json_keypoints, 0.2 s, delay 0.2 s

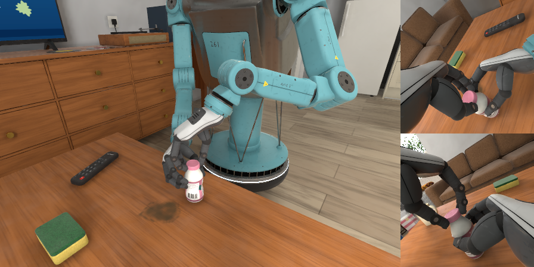R 609 178 503, 19 92 -34, 98 -20 0, 36, tips 16 23 124, 20 75 126, 5 73 126. L 610 179 547, -1 0 -100, -87 50 1, 23, tips 12 -28 124, 24 -63 125, 7 -68 125. Camera 941 481 837, -69 -58 -43, -63 78 -3
{"right": {"points": [586.3, 67.1, 543.6, 581.5, 183.4, 503.0, 636.7, 172.1, 503.2], "thumb": [16.5, 22.9, 123.9], "index": [20.4, 75.3, 125.7], "middle": [4.6, 73.2, 125.7]}, "left": {"points": [611.4, 179.3, 667.4, 591.2, 189.9, 547.6, 628.4, 168.4, 547.1], "thumb": [11.9, -27.5, 123.5], "index": [24.3, -62.8, 124.8], "middle": [6.6, -68.3, 125.4]}}

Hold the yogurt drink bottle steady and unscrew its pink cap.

{"right": {"points": [585.3, 65.9, 540.6, 588.1, 180.5, 499.5, 628.9, 171.9, 499.4], "thumb": [18.3, 61.3, 107.9], "index": [20.1, 45.7, 115.8], "middle": [4.4, 56.6, 119.3]}, "left": {"points": [613.1, 179.3, 668.5, 598.7, 173.4, 548.7, 625.0, 184.6, 548.4], "thumb": [22.5, -65.8, 105.9], "index": [20.3, -44.1, 117.3], "middle": [5.0, -45.9, 115.0]}}
